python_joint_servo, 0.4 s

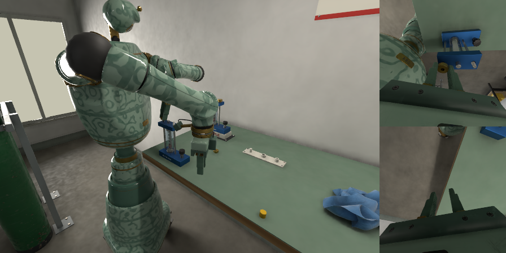R joints 109 43 -129 94 -100 72 -155, 488 -277 115, -1 0 -100, -1 100 0, 31. L joints 82 11 -83 117 -122 105 115, 269 -48 197, -21 -18 -96, 68 -73 -1, 24. Torso joints 396. Base. Camera 574 -763 467, -23 89 -39, 97 24 -1
right.servo_j([1.901, 0.744, -2.248, 1.642, -1.746, 1.255, -2.707])
right.gripper.move(0.031)
left.servo_j([1.439, 0.189, -1.447, 2.035, -2.137, 1.825, 2.010])
left.gripper.move(0.024)
torso.move(0.396)
base.move(0.000, 0.000, 0.000)

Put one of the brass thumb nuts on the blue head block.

right.servo_j([1.900, 0.744, -2.248, 1.640, -1.745, 1.256, -2.709])
left.servo_j([1.558, 0.103, -1.556, 1.893, -1.970, 1.832, 1.370])
left.gripper.move(0.014)
